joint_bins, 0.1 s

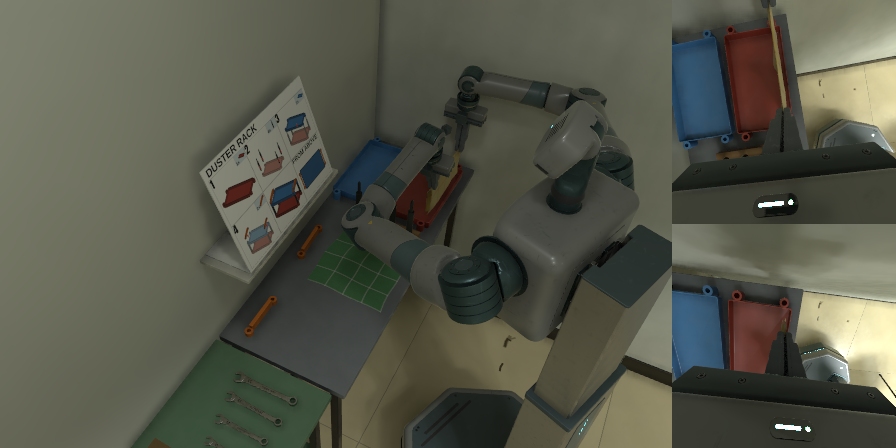R joints 67 55 -70 83 78 -89 96, 644 -459 154, 0 1 -100, -94 -33 0, 3. L joints 64 -7 -73 80 57 -84 8, 574 -252 159, 11 -32 -94, -95 -33 0, 2. Torso joints 784. Base. Camera -320 914 1474, 53 -45 -72, -66 -75 -1

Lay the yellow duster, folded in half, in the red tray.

125 125 127 123 126 132 126 10 125 129 127 124 126 132 125 0 128 128 128 128
